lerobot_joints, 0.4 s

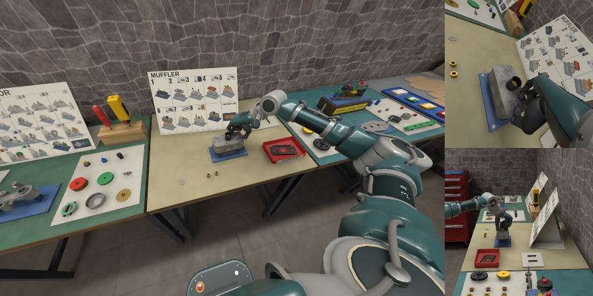R joints 63 63 -63 99 87 -58 -13, 563 -222 84, 0 0 -100, 72 70 1, 7, tips 18 31 107, 19 61 108, 7 44 64, -10 42 56, -22 42 51. Torso joints 688. Base. Head -16 49. Camera 128 -26 547, 63 -18 -75, -28 -96 0
{"j1.pos": 63.1, "j2.pos": 62.8, "j3.pos": -62.9, "j4.pos": 98.9, "j5.pos": 86.5, "j6.pos": -58.0, "j7.pos": -13.4, "grip.pos": 7, "thumb_x.pos": 17.6, "thumb_y.pos": 30.9, "thumb_z.pos": 106.9, "index_x.pos": 18.7, "index_y.pos": 61.4, "index_z.pos": 108.1, "middle_x.pos": 6.6, "middle_y.pos": 44.4, "middle_z.pos": 63.6, "ring_x.pos": -10.3, "ring_y.pos": 42.0, "ring_z.pos": 56.0, "little_x.pos": -22.0, "little_y.pos": 41.9, "little_z.pos": 50.8, "t1.pos": 687.9, "forward.pos": 0.0, "left.pos": 0.0, "turn_left.pos": 0.0, "pan.pos": -16.1, "tilt.pos": 48.6}

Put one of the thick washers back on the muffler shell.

{"j1.pos": 65.2, "j2.pos": 62.8, "j3.pos": -61.9, "j4.pos": 99.4, "j5.pos": 87.2, "j6.pos": -61.0, "j7.pos": -12.5, "grip.pos": 10, "thumb_x.pos": 17.7, "thumb_y.pos": 29.4, "thumb_z.pos": 106.9, "index_x.pos": 18.7, "index_y.pos": 63.3, "index_z.pos": 108.1, "middle_x.pos": 6.6, "middle_y.pos": 43.8, "middle_z.pos": 63.6, "ring_x.pos": -10.5, "ring_y.pos": 42.1, "ring_z.pos": 56.0, "little_x.pos": -21.6, "little_y.pos": 41.9, "little_z.pos": 50.6, "t1.pos": 687.9, "forward.pos": 0.0, "left.pos": 0.0, "turn_left.pos": 0.0, "pan.pos": -16.0, "tilt.pos": 48.6}
